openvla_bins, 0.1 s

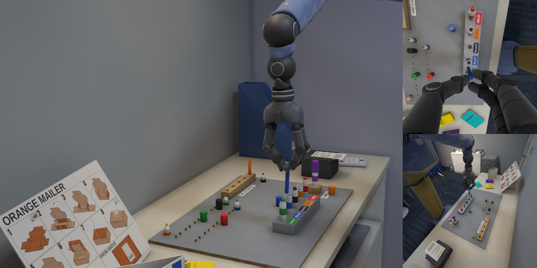R 232 81 1429, 8 97 21, 88 2 -47, 0, tips 0 -12 176, 15 13 179, -15 7 176. Base. Camera 603, -3 -97 -23

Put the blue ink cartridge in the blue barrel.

129 129 131 128 128 128 0 128 128 128 128 128 128 128 128 128 128 128 128
